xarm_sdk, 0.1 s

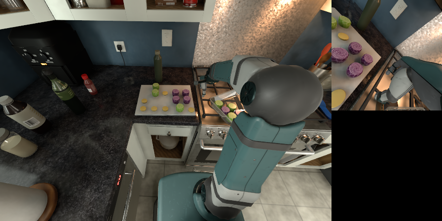R 601 -52 1034, -1 -8 -100, 100 -1 -1, 39, tips 15 9 124, 15 84 125, 6 43 74. Base. Head 0 50. Camera 17 173 1539, 64 0 -77, 0 -100 0
arm.set_servo_cartesian([600.8, -52.4, 1033.9, -179.7, 4.6, 89.6])
arm.set_gripper_position(346)
arm.move_thumb(14.5, 9.2, 124.0)
arm.move_index(15.1, 83.6, 124.9)
arm.move_middle(6.2, 43.0, 73.8)
base.move(0.0, 0.0, 0.0)
head.move(0.1, 50.0)

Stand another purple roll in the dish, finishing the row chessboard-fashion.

arm.set_servo_cartesian([627.0, -1.3, 1026.5, -180.2, 3.9, 94.0])
arm.move_thumb(14.7, 8.8, 124.0)
arm.move_index(15.1, 83.8, 124.9)
arm.move_middle(6.2, 43.0, 73.9)
